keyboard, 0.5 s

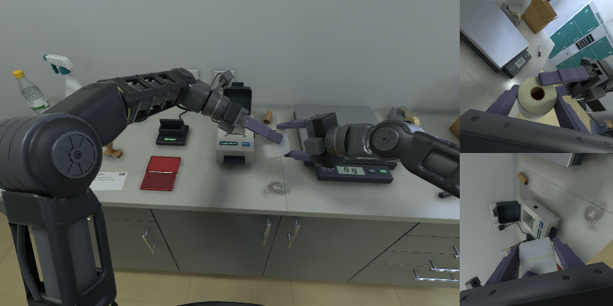R 147 427 452, -50 59 64, 29 81 -51, 66. L 109 420 461, 87 47 -15, 16 -56 -81, 69. Camera 646, 0 73 69, 100 0 0

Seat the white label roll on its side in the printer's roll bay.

R> d1 x15 L> x10
